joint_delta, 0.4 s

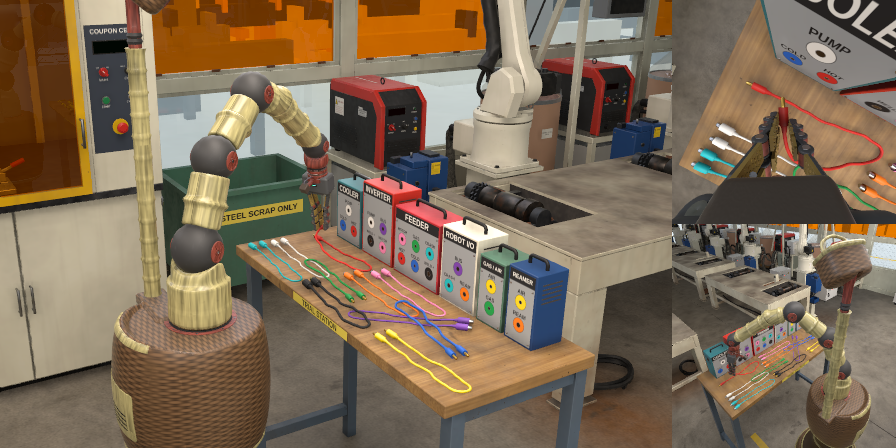R joints -33 23 21 83 1 42 1, 602 377 90, 15 11 -98, 52 -86 -2, 14. Torso joints 170. Base. Camera -619 -1742 958, 49 81 -34, 86 -51 1

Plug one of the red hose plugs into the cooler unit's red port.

R494497501502441510726486 B500500500
